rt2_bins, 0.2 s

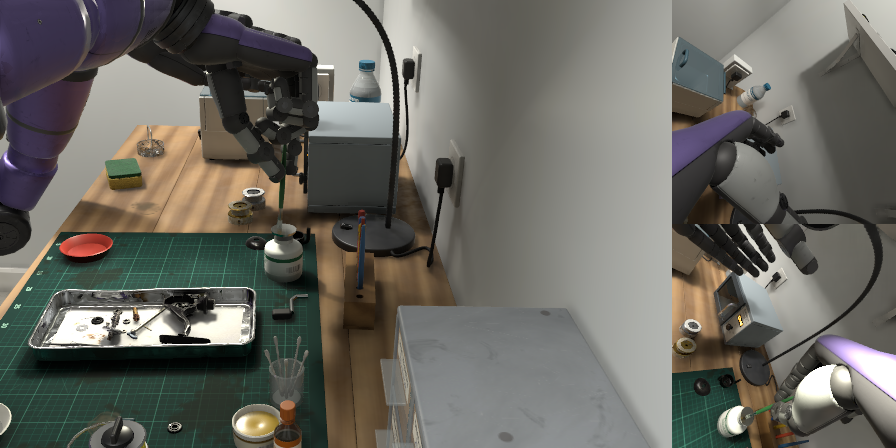R 777 268 192, 28 -12 -95, 76 63 14, 0, tips 27 68 216, 30 94 219, 11 60 143, -18 75 98, -39 74 89. L 739 524 330, 91 -40 -1, -37 -85 37, 168, tips 26 18 216, 37 -182 218, 7 -183 219, -22 -184 213, -49 -181 180. Camera 817 -739 563, 4 91 -42, 100 -3 3

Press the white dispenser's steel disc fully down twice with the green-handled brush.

0 128 128 137 128 128 128 255 128 128 128 128 128 128 127 126 126 128 128 128 128 128 128 128 128 128 128 128 128 0 128 128 128 128 128 128 128 128 128 128 128 128 128 128 128
